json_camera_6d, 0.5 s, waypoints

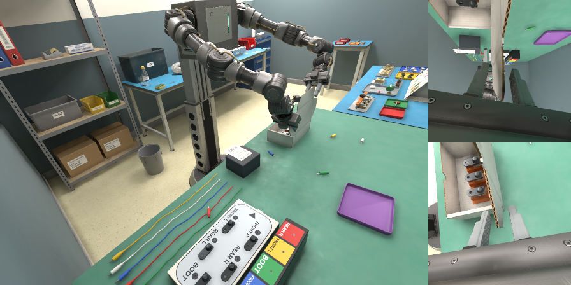R 359 -70 963, 50 37 78, 73 30 -61, 30. L 485 -240 1026, -40 88 -24, 69 12 -71, 36. Base. Camera 645, -11 -83 -54
{"right": {"position": [0.359, -0.070, 0.963], "rotation": [0.462, -0.879, 0.120, 0.733, 0.301, -0.610], "gripper": 0.030}, "left": {"position": [0.485, -0.240, 1.026], "rotation": [0.600, 0.458, 0.656, 0.690, 0.119, -0.714], "gripper": 0.036}, "base": [0.000, 0.000, 0.000]}

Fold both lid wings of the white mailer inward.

{"right": {"position": [0.359, -0.069, 0.964], "rotation": [0.463, -0.878, 0.122, 0.732, 0.301, -0.611], "gripper": 0.030}, "left": {"position": [0.485, -0.240, 1.026], "rotation": [0.600, 0.459, 0.656, 0.690, 0.117, -0.714], "gripper": 0.036}, "base": [0.000, 0.000, 0.000]}
